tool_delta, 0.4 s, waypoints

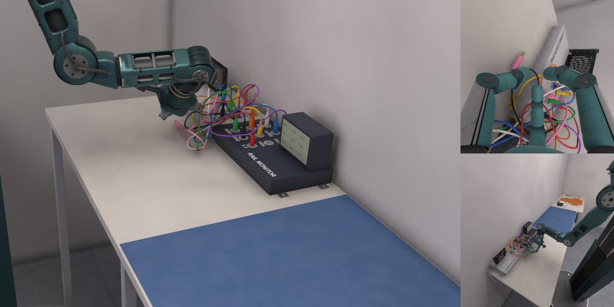R -98 594 1446, -2 53 85, 66 -63 41, 21, tips 0 -19 153, 16 9 153, -16 9 153. Base. Camera 677, 3 45 89, 100 -6 0

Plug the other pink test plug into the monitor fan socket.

R488493504509507503499t500500500i500500500m500500500 B500500500
